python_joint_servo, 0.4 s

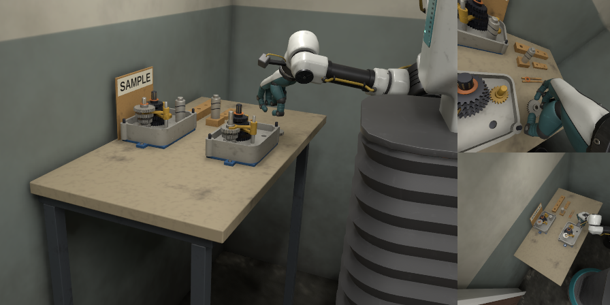R joints -8 42 117 9 -85 64, 388 -446 869, -1 1 -100, 67 -74 -1, 18, tips 17 24 106, 18 70 108, 6 44 70, -10 40 61, -21 39 56. Torso joints 359. Base. Camera 186 857 1261, 22 -91 -36, -97 -25 4
arm.servo_j([-0.146, 0.727, 2.050, 0.154, -1.478, 1.120])
arm.gripper.move(0.018)
arm.move_thumb(0.017, 0.024, 0.106)
arm.move_index(0.018, 0.070, 0.108)
arm.move_middle(0.006, 0.044, 0.070)
arm.move_ring(-0.010, 0.040, 0.061)
arm.move_little(-0.021, 0.039, 0.056)
torso.move(0.359)
base.move(0.000, 0.000, 0.000)

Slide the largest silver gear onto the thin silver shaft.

arm.servo_j([-0.196, 0.945, 1.901, 0.434, -1.117, 0.923])
arm.gripper.move(0.021)
arm.move_thumb(0.017, 0.021, 0.106)
arm.move_index(0.017, 0.072, 0.108)
arm.move_middle(0.006, 0.043, 0.075)
arm.move_ring(-0.010, 0.040, 0.065)
arm.move_little(-0.022, 0.040, 0.059)
